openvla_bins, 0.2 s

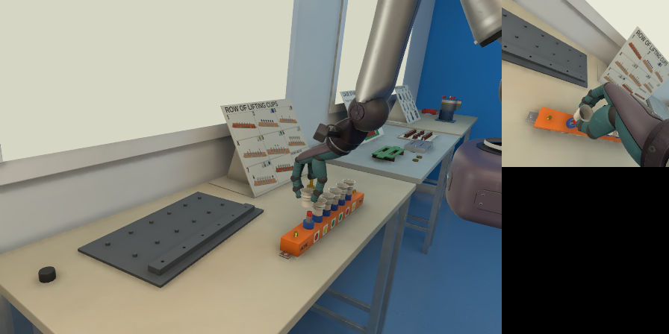R 131 63 840, -6 95 29, -64 -26 72, 23, tips 15 27 124, 24 64 126, 6 66 125, -10 43 56, -22 42 51. Base. Camera 418, 6 -95 -29

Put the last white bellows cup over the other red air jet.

130 133 131 128 128 128 20 128 128 128 128 128 128 128 128 128 128 128 128 128 128 128 128 128 128
